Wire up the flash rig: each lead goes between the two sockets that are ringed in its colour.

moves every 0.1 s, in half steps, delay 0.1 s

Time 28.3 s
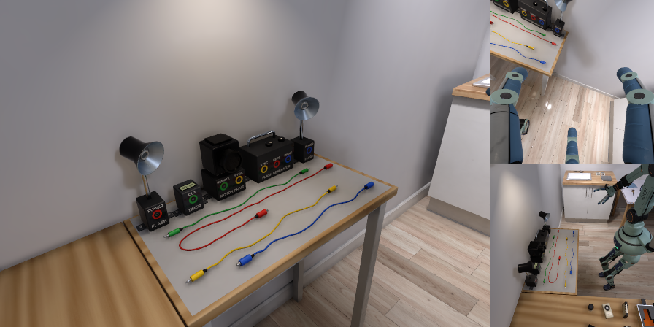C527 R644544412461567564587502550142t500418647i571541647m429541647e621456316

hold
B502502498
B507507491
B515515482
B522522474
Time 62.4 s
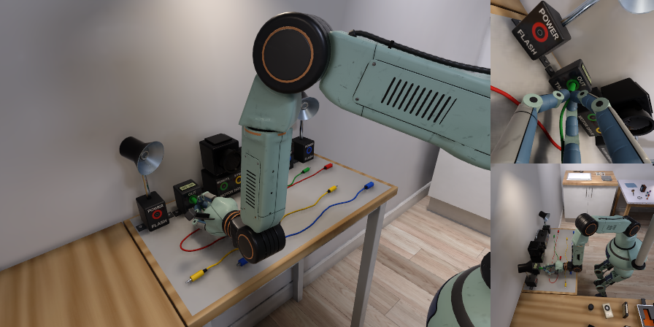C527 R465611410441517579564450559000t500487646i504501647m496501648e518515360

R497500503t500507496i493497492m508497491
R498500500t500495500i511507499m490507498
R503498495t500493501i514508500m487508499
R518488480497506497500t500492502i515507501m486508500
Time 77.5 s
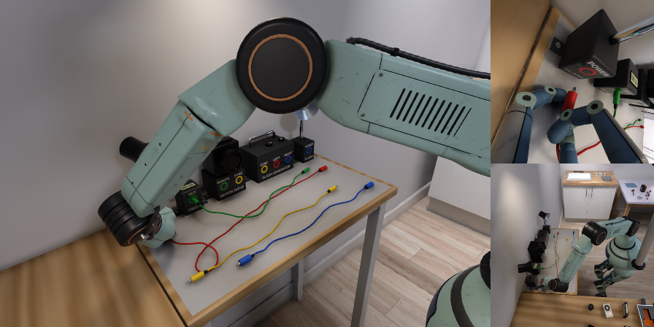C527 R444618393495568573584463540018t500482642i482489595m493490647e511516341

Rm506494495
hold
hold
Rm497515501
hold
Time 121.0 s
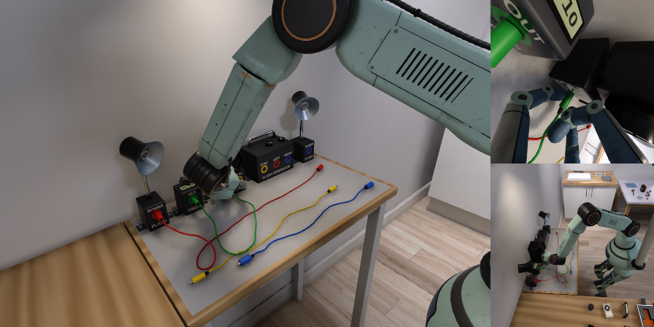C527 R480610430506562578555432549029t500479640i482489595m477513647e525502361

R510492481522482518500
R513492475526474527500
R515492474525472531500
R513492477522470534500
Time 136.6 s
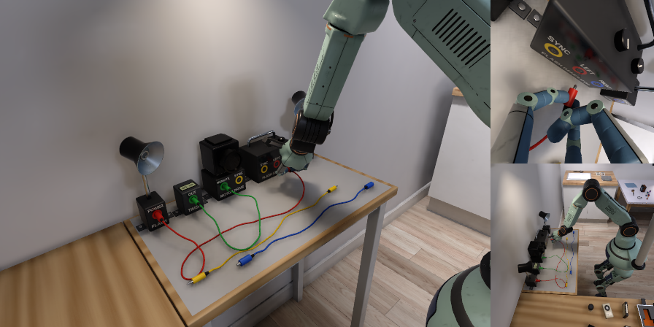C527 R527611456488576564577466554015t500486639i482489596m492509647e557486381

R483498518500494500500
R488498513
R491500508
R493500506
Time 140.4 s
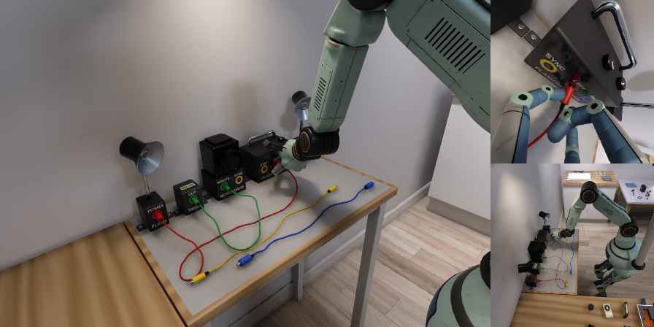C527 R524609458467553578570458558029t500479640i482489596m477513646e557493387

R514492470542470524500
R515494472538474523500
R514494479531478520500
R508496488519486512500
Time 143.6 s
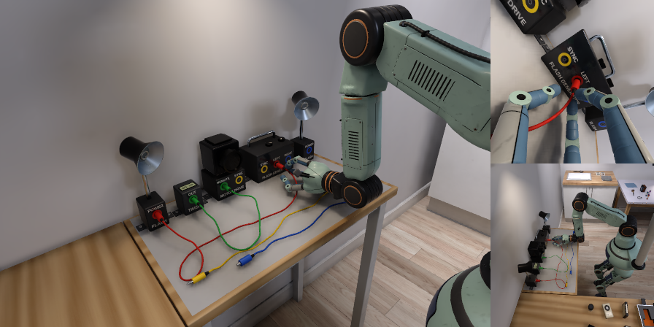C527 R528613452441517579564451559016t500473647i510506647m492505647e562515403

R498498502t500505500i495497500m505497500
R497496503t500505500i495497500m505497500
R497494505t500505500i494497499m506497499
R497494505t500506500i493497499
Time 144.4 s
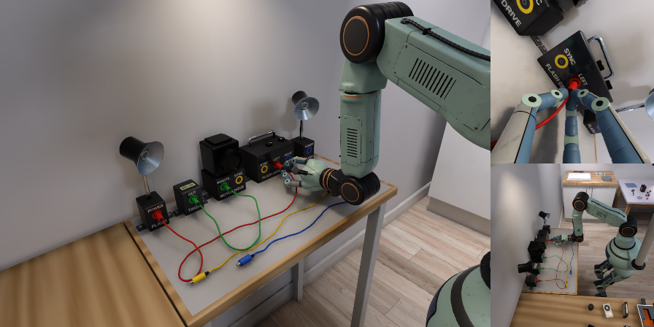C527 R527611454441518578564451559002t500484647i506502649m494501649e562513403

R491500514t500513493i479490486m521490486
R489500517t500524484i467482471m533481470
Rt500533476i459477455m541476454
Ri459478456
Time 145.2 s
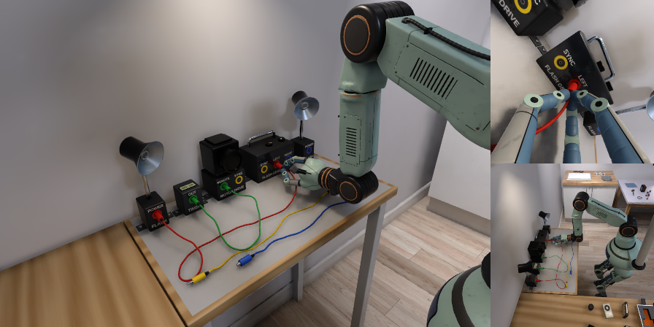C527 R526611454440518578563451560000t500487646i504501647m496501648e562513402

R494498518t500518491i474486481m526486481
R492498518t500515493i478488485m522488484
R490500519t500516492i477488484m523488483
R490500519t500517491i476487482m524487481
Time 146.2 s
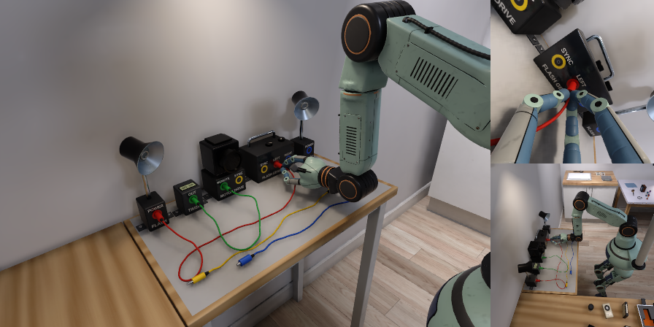C527 R526611456440518578563451559000t500486647i504501648m496502648e562513402

R497500503t500495500i511508499m489507498
R502498498t500493501i513508500m487507499
R516488480498506498500t500493502i513507501m486507501
R529476463493512495500t500497501i506503501m494504501
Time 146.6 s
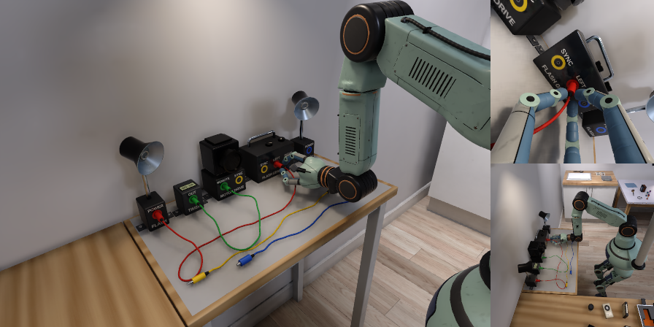C527 R527610454442518579564451559020t500481647i515509646m484509646e562511402

R527462462484524491500m499501500
R522456469477538487500t500501499
R517462476475548487500
R514474479475554489500t500501500
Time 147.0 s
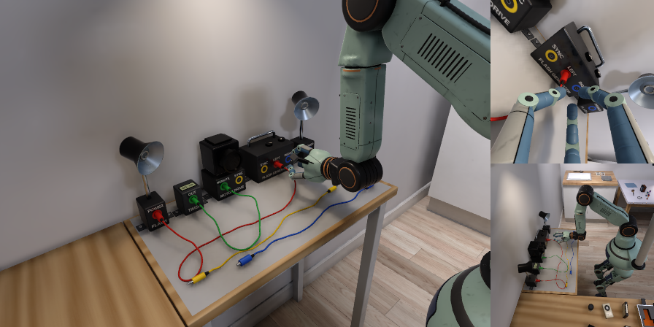C527 R533603448460532586572453551023t500481647i517510647m483510646e559499393

R512486481476556493500
R511492483477556497500
R511494483479556498500
R511496483482558500500
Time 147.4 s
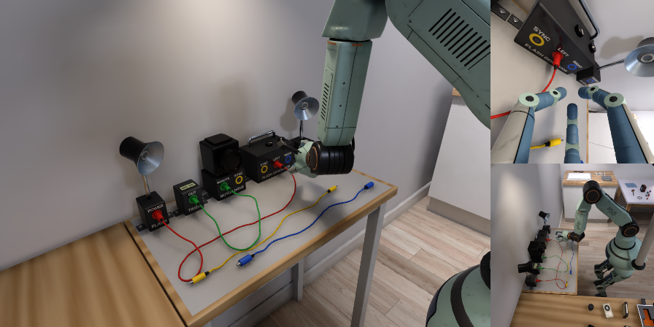C527 R537600444501549587587457523022t500481647i517510647m483510646e551485375

R511498483484558501500
R511500485486558503500
R511502485491558504500
R513502483493558504500
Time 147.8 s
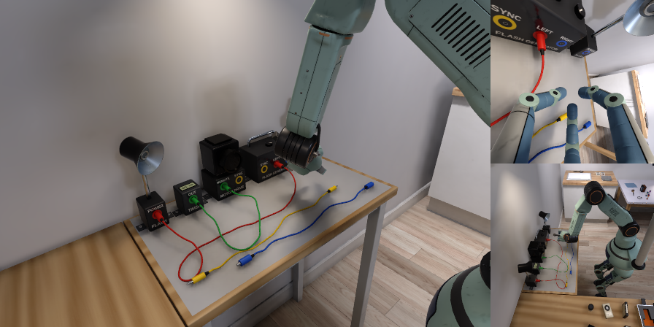C527 R541601440535558574591460489022t500481647i517510647m483510646e547485371

R514506481493558504500
R517512482493558504500
R519524482493556506500
R521534481493556508500
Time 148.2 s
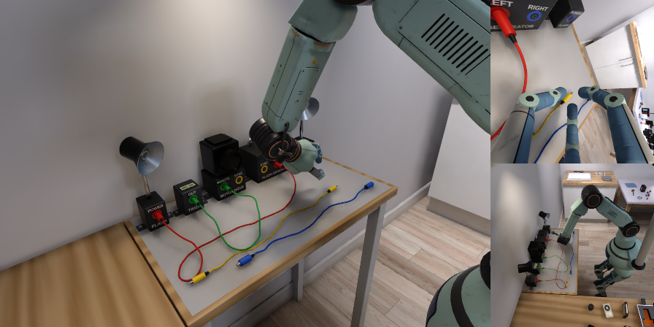C527 R545604435559563550580462454022t500481647i517510647m483510646e543490374

R519538482494544509500
R515536485494532509500
R510522492497518507500
R503508497498506502500
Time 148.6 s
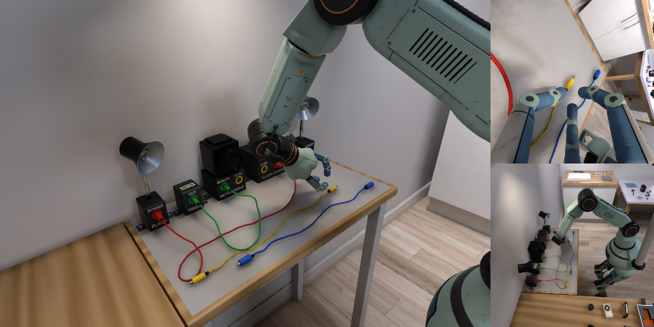C527 R549611432566568532568464437022t500481647i517510647m483510646e543496378

hold
hold
Rt500498500i492495500m497502501
Ri482489490
Ri482489489m497501500
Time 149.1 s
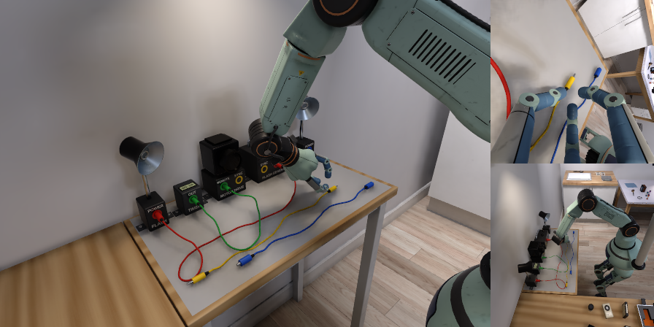C527 R549611432566568532568464437021t500480647i513508647m482510647e543495378

Ri482490488
Ri484491486
Ri485492485
Ri489494487
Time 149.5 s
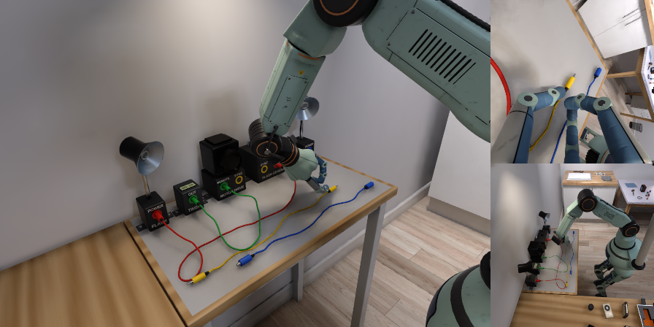C527 R549611432566568532568464437020t500479647i491495631m480511646e543495378

Ri494496489
Ri497498491
Ri498499492
Ri498499492
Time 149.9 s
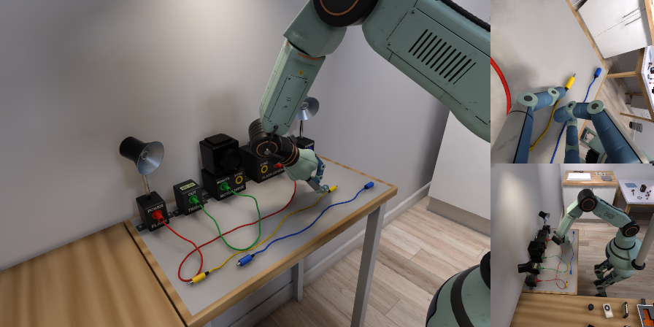C527 R549611432566568532568464437026t500479647i483490618m480511646e543495378

Ri499500492
Ri501500494
Rt500502499i500500493
Rt500503498i500500492
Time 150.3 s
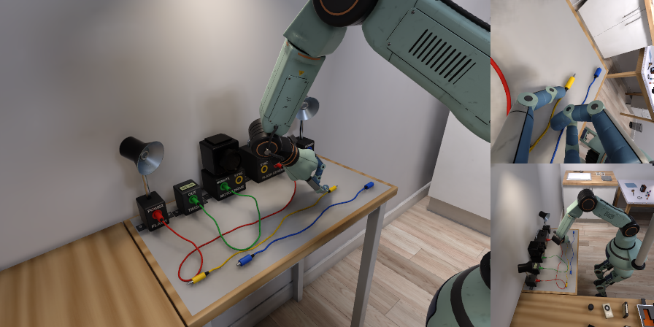C527 R549611432566568532568464437027t500479647i481489609m480511646e543495378

Rt500503498i500500492
Rt500503497i500500492
Ri501500493
Rt500502497
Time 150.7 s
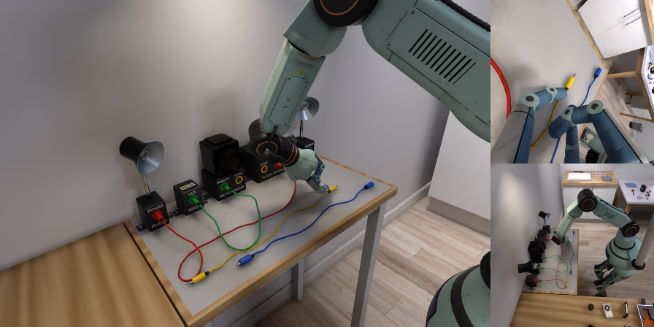C527 R549611432566568532568464437025t500483644i482489599m480511646e543495378

Rt500502498i500500498
Rt500502498
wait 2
R519504512500502500500
R538512525
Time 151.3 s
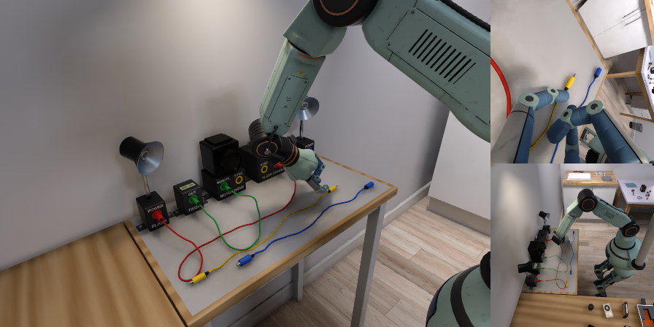C527 R549611432566568532568464437022t500486641i482489595m480511646e543495378

R541526528500502500500
R531538522
R517540513
R507534505500500500500
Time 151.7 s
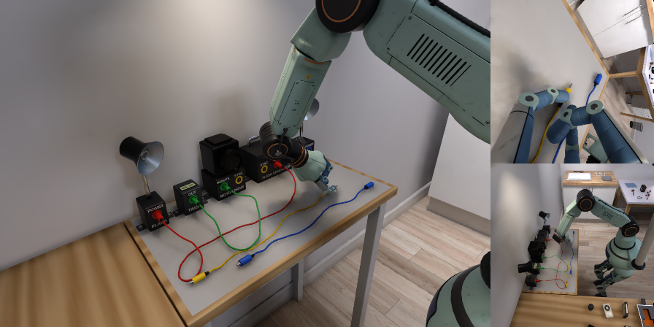C527 R557617437566568531567464436022t500486641i482489595m480511646e545500384

R502520500
R500508500500500500500m495499502
Rm488498504
Rm484495505
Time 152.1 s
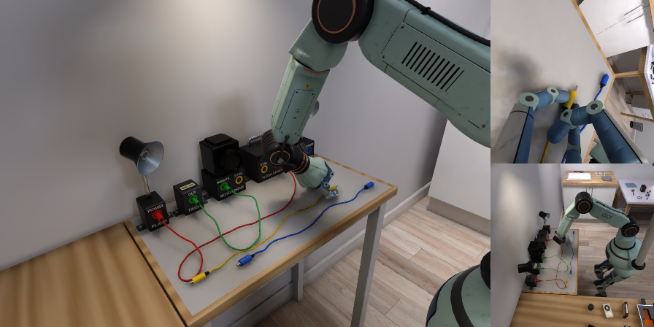C527 R557620437566568530567463436020t500486641i482489595m486513644e544502385

Rm501487501
Rm508485496
Rm508485496
Rt500501498m505489496
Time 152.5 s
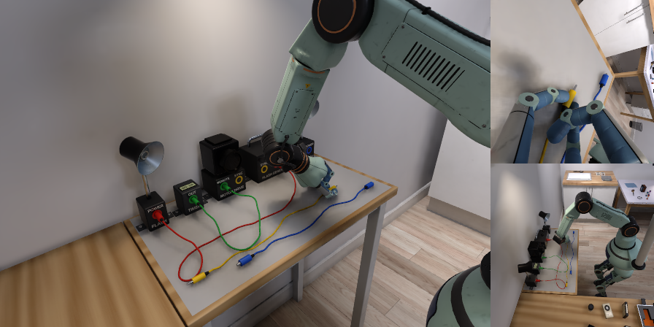C527 R557620437566568530567463436015t500485641i482489595m491507644e544502385

Rt500502496m505489496
Rm505488496
Rt500503496m506488496
R500502500t500507495m506488496
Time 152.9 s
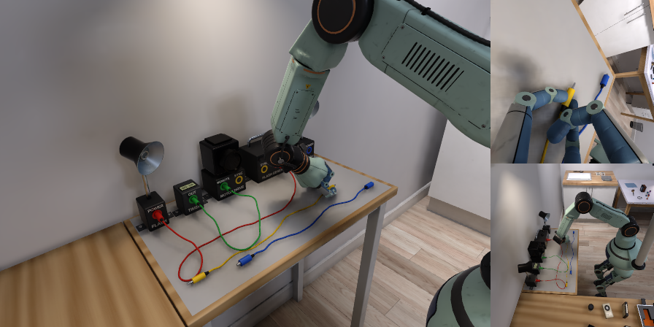C527 R557620437566568531567463436015t500483639i482489595m493505644e544502385

Rt500510493m506487495
Rt500514492m506487495
hold
hold
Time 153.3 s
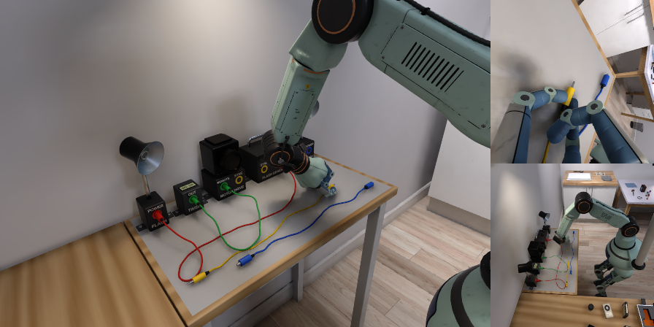C527 R557620437566568531567464436014t500484638i482489595m494505645e544502385

R496474501500496500500
R488444503500490498500
R474418503502480498500
R464414504502468498500
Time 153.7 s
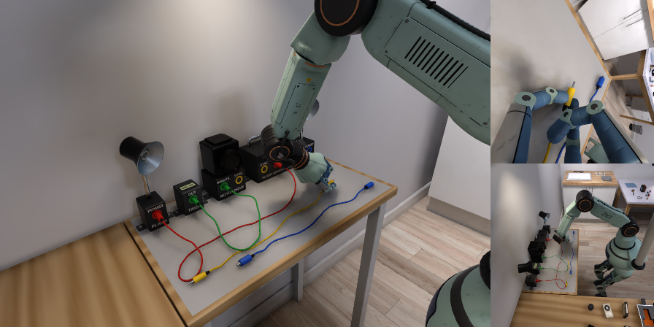C527 R555612438565568534570463439014t500485638i482489595m493506646e546495381

R452428504502456498500
R448454505502446498500
R446476503502442498500
R446490503502442498500
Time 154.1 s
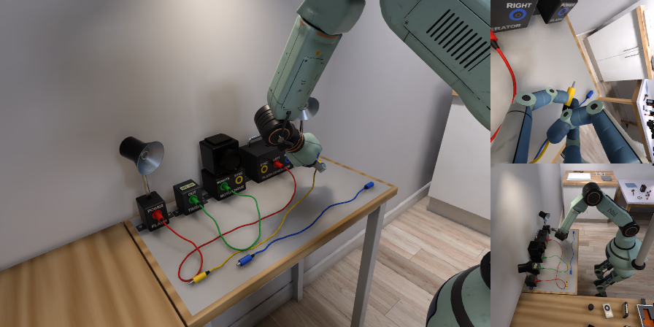C527 R544599440550566556587462467014t500485638i482489595m493506646e548484371

R446500505502442498500
R446506507500442500500
R444510508497442503500
R443516512494440501500
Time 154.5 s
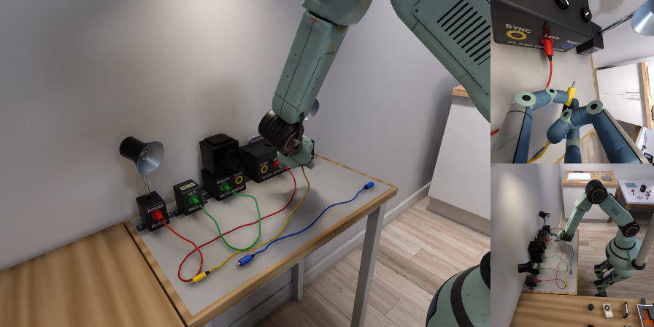C527 R533599441527565571592461501014t500485638i482489595m493506646e549482369

R448528515494442501500
R457540517492444502500
R471546516494454501500
R484546514494466499500
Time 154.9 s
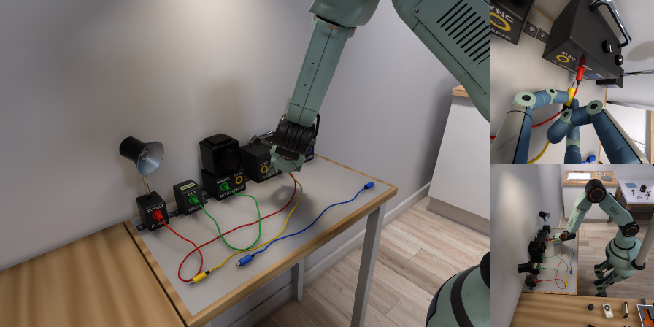C527 R520606445492569572581463544014t500485638i482489595m493506646e551484374

R491532508496480501500
hold
R500500502
hold
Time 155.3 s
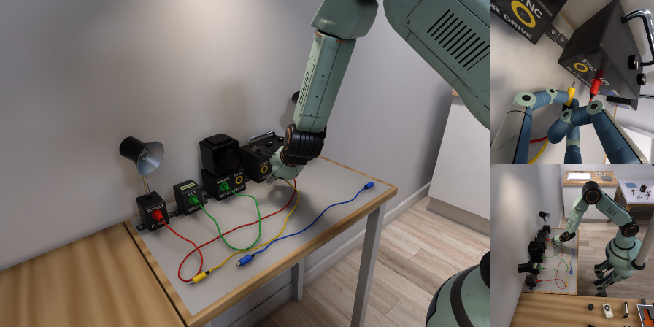C527 R518611446484570569575464555014t500485638i482489595m493506646e551487377

hold
hold
R491498508502502500500
R483498516502504500500
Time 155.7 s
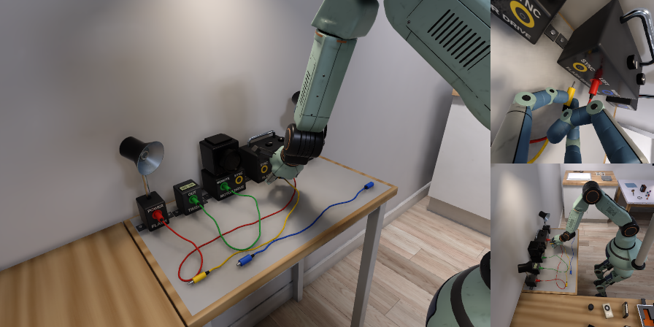C527 R518611446484570569576464555014t500485638i482489595m493506646e551487377

R481500516500504500500
R483500516500504500500
R488500511
R491498508
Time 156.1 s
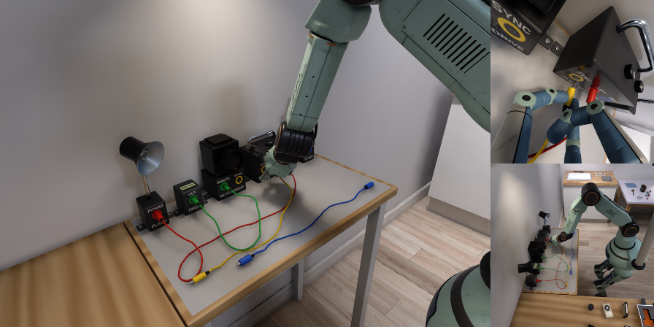C527 R514611450486570570577463552014t500485638i482489595m493506646e549489378

R495498507
R495500507
R495500507
R495500507
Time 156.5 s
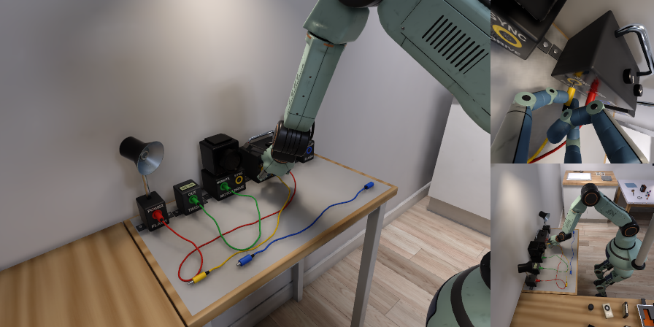C527 R513611451486570570577463552014t500485638i482489595m493506646e549489378

R495500507
Rt500502501
Rt500505499
Rt500509496
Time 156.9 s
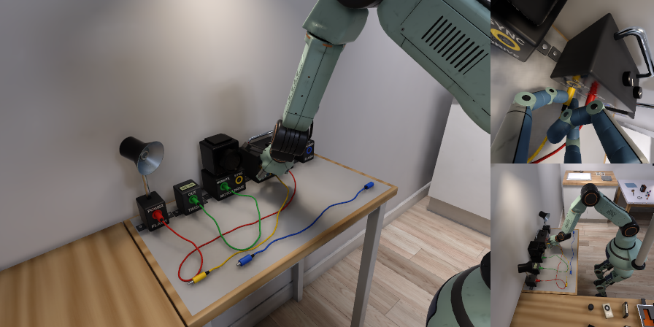C527 R513611452486570570577463552014t500483640i482489595m493504646e549490378

Rt500515492m507487494
Rt500516491
R499502504502500502500t500517490
R498502509
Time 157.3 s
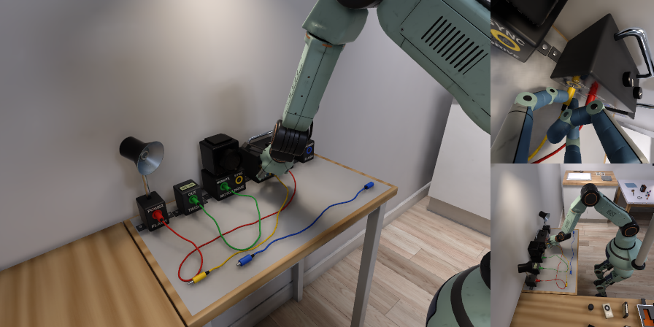C527 R513611452486570570577463552014t500485640i482489595m493506647e549490378

R496502511
R494500511
hold
hold
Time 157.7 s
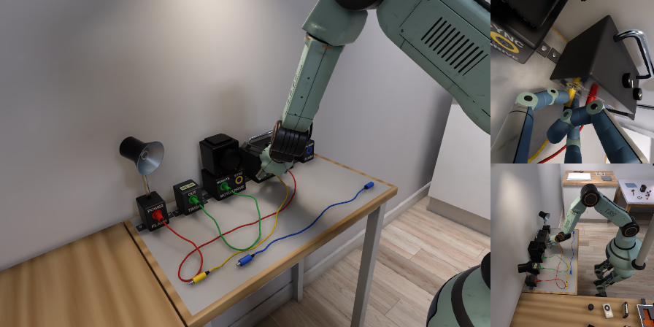C527 R512611452485569571577463552014t500487639i482489595m492508648e549490379

hold
hold
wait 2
Rt500485502m491504499
Rt500485501m490503499
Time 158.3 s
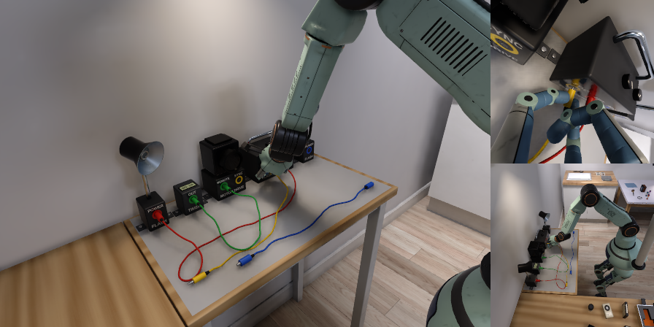C527 R512610453485569571577463552015t500486638i482489595m491507647e549490379

Rt500487499m489502499
Rt500496499m490504499
Rt500504500m492505500
Rt500506501m495504500
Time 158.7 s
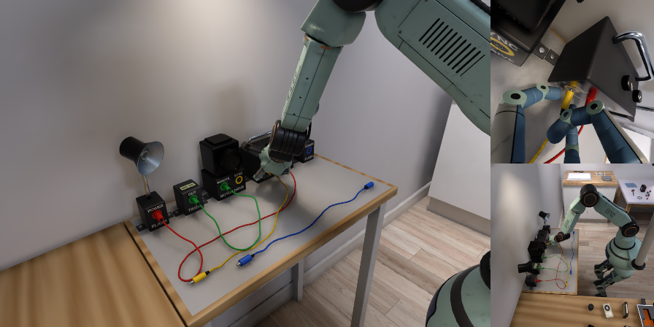C527 R512611454485569571577463552031t500474639i482489595m479512646e549491379

Rm498502501
Rt500503501
hold
hold
R508496490515490503500
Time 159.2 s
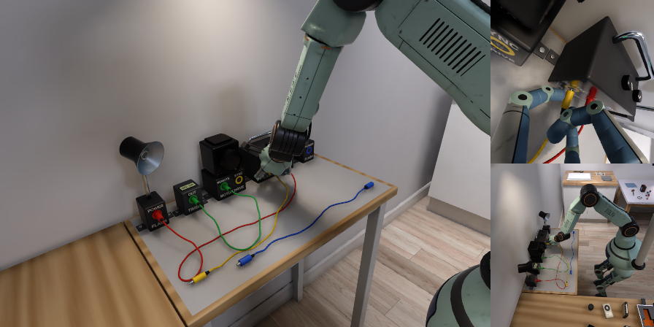C527 R512611454485569571577463552029t500479640i482489595m477513647e549491379

R512494481530478508500
R513492473540470514500
R512490471541466518500
R512490471541466520500
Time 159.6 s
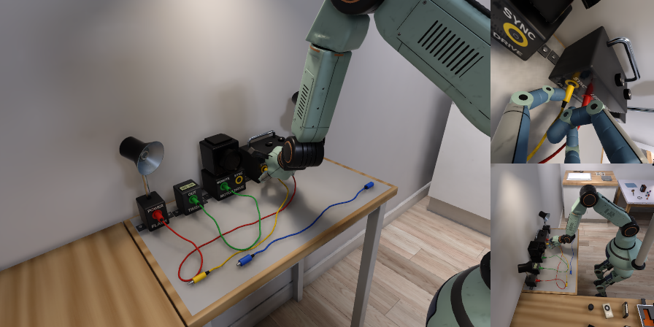C527 R514609449469550580571456555029t500480640i482489595m477513647e549494382

R513492473539468520500
R511492475533470522500
R510494481527476519500
R508496488517486513500
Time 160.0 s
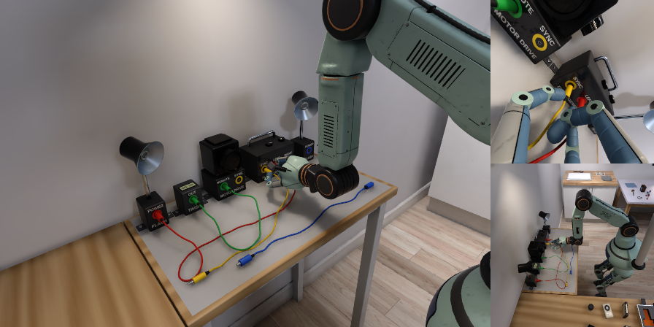C527 R515606444447526581565452558029t500480640i482489595m477513647e550503390

hold
hold
hold
hold
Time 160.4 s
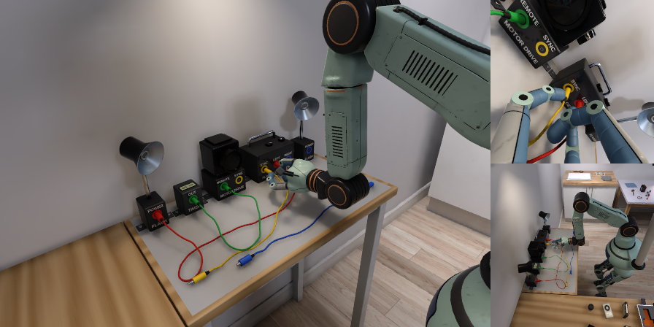C527 R516605442441517579564451559029t500480640i482489595m477513647e551508394

hold
R500502502
hold
R500500502
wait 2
